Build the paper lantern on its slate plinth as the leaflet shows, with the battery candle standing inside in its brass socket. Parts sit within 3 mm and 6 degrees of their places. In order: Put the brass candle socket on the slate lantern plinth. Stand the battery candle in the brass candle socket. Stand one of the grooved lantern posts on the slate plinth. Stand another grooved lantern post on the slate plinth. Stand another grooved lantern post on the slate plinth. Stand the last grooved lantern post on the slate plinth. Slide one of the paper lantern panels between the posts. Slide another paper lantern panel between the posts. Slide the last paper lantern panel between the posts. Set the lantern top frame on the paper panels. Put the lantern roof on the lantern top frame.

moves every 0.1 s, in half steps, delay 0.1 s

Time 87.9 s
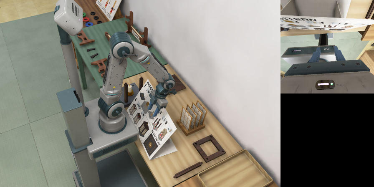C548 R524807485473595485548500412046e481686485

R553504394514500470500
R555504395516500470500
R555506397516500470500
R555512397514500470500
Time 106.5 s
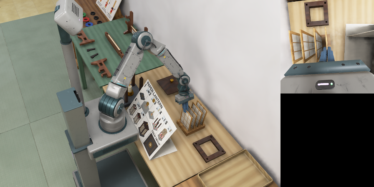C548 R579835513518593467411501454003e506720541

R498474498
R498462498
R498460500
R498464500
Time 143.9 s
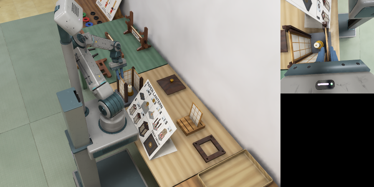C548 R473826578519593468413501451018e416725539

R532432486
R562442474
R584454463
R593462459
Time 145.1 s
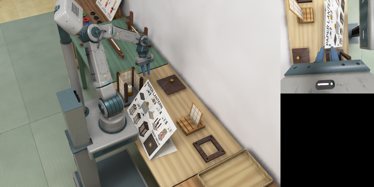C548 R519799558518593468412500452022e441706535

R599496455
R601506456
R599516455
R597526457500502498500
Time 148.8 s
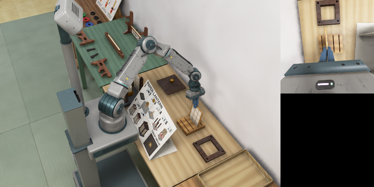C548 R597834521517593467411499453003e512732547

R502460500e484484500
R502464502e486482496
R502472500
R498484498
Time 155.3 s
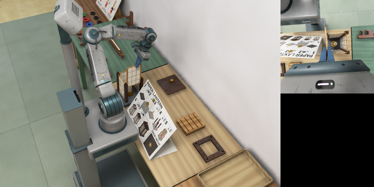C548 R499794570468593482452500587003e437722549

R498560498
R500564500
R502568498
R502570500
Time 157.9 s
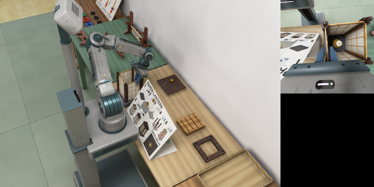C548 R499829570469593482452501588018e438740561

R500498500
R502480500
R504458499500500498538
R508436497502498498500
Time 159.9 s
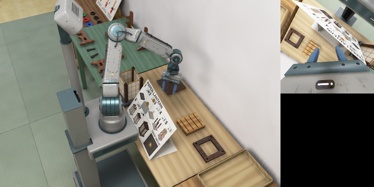C548 R550799519491596472407502537056e471713547

R577538424498474498500
R575546428496472497500
R573552427496472497500
R568560431496472497500
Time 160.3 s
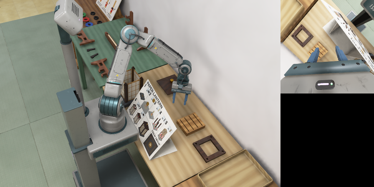C548 R566807503497595469402503519056e488714544

R566566435496472497500
R563572438496472497500
R561578442496474499500
R556584445496474499500
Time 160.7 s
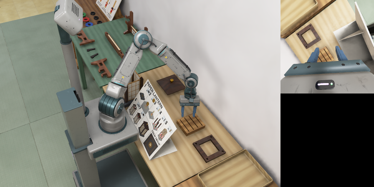C548 R579820489504594466400504499056e506719540

R554586449496472499500
R551588451494472497500
R549590450494474499500
R549592452494474499500
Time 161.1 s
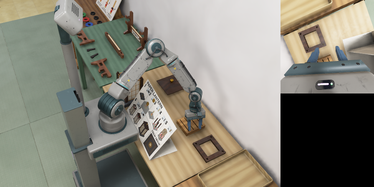C548 R590837478510593464402503479056e522727535

R549592452494474499500
R547588454494474499500
R544582460494476499500
R535566469494482499500
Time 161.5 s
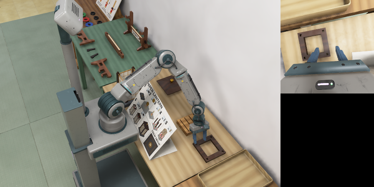C548 R600855468516591462408501462056e537739527

R523548477496486499500
R512524490
hold
hold
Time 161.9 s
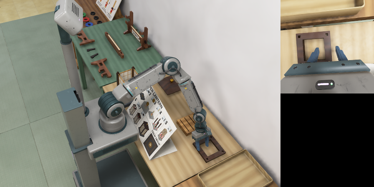C548 R604863464520590461411500454056e544746522

R500502502
R500506500
R498518498
R498532498
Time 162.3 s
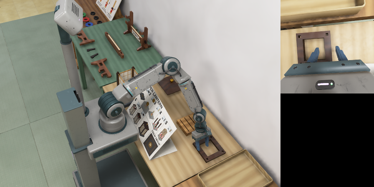C548 R604864464520590461411500454056e544746522

R499540496500502500500
R501540496
R501534496
R501530496
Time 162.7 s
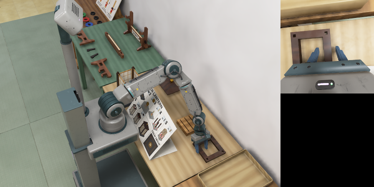C548 R604871463519590461411500455056e546751521

R500520498
R500514498
hold
hold
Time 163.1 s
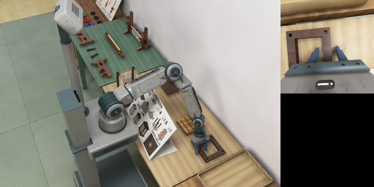C548 R604875463519590461411500455056e548754520

R500502500500500500460
R500502500500500500460
R500502500500500500460
R500502500500500500490
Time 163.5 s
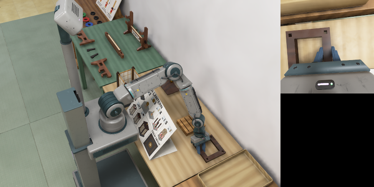C548 R604875463519590461411500455027e548755520

R500502500500500500490
R500492500500500500490
R500476500
R500466500
R500464500
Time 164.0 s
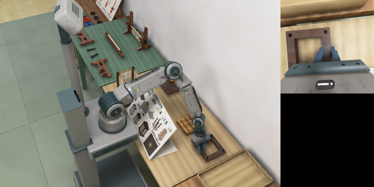C548 R604871463519590461411500455027e547753520

R500476502
R500490502
hold
hold
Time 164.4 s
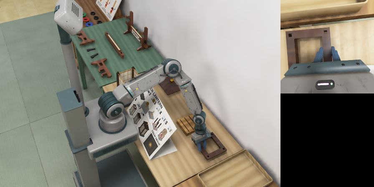C548 R604867463519590461411499455027e546749521

R500498502
R500482514500496498500
R500460530498492498500
R501436549498488500500
R499420563496486499500
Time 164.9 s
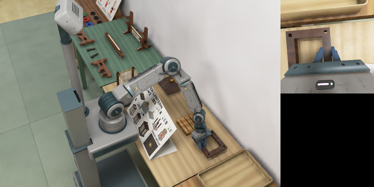C548 R604863466521590461412500452027e543746523

R498412570496484499500
R494412572496482497500
R492412572496482497500
R490412571496482497500
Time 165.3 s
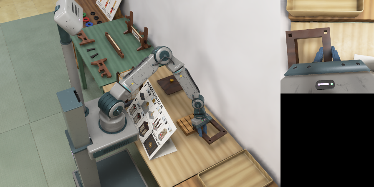C548 R604845480526589462418499443027e531734532

R488412573498482500500
R484414572498482500500e421452527
R481416574498480498500
R477418578496480497500
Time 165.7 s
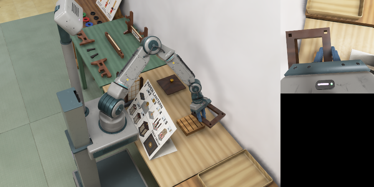C548 R601827495531588464426499432027e515724538

R471422579496480497500
R468424580498480498500
R464430582498478498500
R458434583498476498500
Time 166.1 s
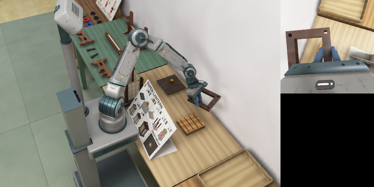C548 R596810511538587468437499422027e498715541

R450444584498474498500
R443452587500474498500
R435464588500474498500
R427476587500472500500
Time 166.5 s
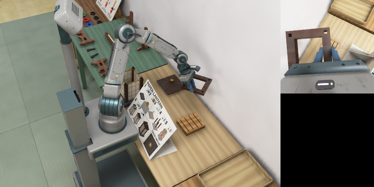C548 R586797529545586475452499412027e481707539

R420490582498470500500
R416500579500470500500
R411508574500470500500
R406512567502470502500
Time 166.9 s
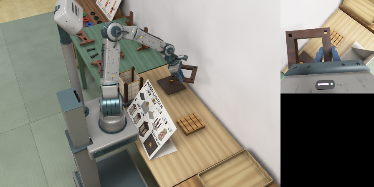C548 R569794546550585484472498404027e465703535

R403516561502468502500
R399520554502468502500
R396526548500468502500e444488468
R393528541501468504500e448490464
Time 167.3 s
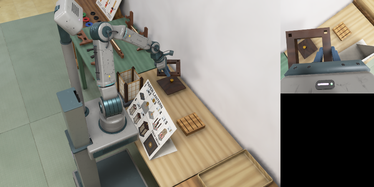C548 R549797560551586496494499400027e453699529

R390532533501468504500e457486460
R389534527501468506500e466486455
R390536519499466506500
R389538513499466506500
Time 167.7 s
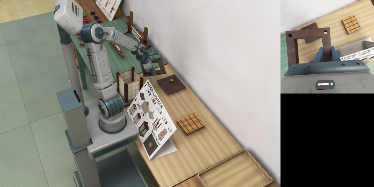C548 R527803567548587508517499402027e443697521

R393540503499468508500
R399540498499468508500
R420536495499474506500
R442526494499482504500
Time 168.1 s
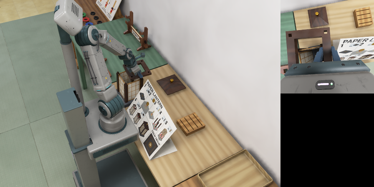C548 R504811569541589517540499408027e439695514

R470514496499490504500
hold
R500502500
hold
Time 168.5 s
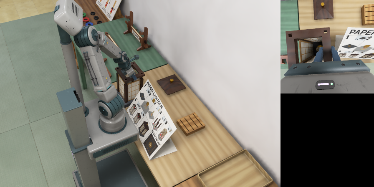C548 R497814568538590520548500412027e439695512

hold
R500506500
R500512502
R500514502
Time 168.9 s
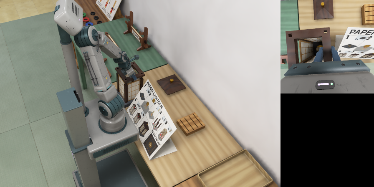C548 R496814568538590520548500412027e439695512

R500512502
R498512502
R498512502
R498514502
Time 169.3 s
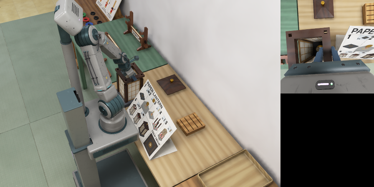C548 R496817569538590520548500412027e438696514

R500514500
R500512498
R500512500
R500512500
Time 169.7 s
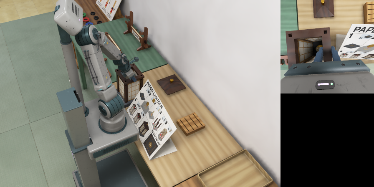C548 R496819569538590520548500412027e438697517

R500514500
R502514500
R500514500
R500512500
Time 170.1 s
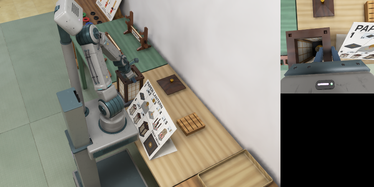C548 R496822569538590520548499412027e439698519

R500512498
R500502500
hold
hold
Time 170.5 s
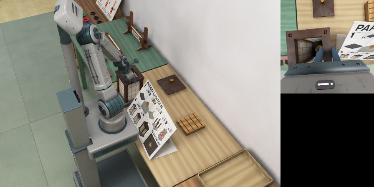C548 R496822569538590521548500412027e439698520

hold
hold
hold
R500502500500500500517
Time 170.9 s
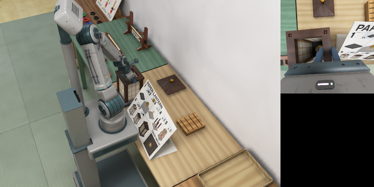C548 R496822569538590521548500412027e439698520

hold
hold
hold
R500494498
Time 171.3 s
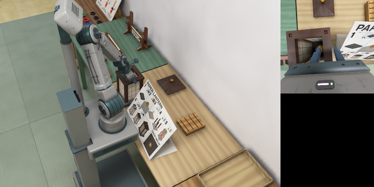C548 R496822569538590521548500412044e439698520

R498472498498500502500
R509452505500500502516
R537446521500498500500
R567452540
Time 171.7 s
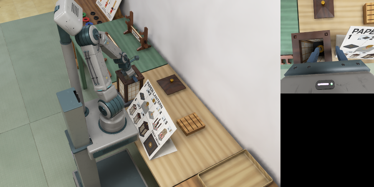C548 R497815569537591521548500412060e439696515

R586460550500496498500
R593468556
R597474556502496500500
R597484556500494500500
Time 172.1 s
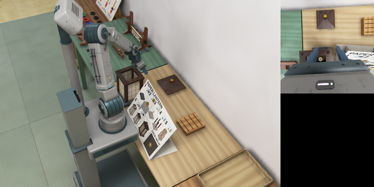C548 R515807580537590521550499414060e450694517

R597496556500494498500
R595512556502494498500
R589536553
R584558548502496500500
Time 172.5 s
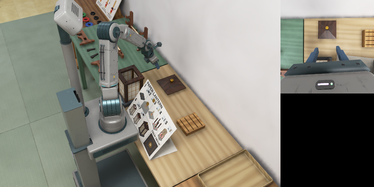C548 R535807591537590523554499416060e464698527

R573576543502494500500
R565586539
R560592535502496498500
R554596534502496498500
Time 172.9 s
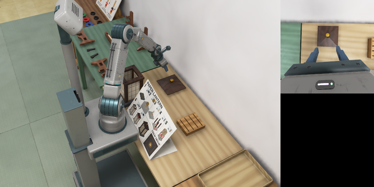C548 R550822600536590524556500417060e479708540

R550600531502494498500
R548600529
R547598527502496500500
R539588526502496500500
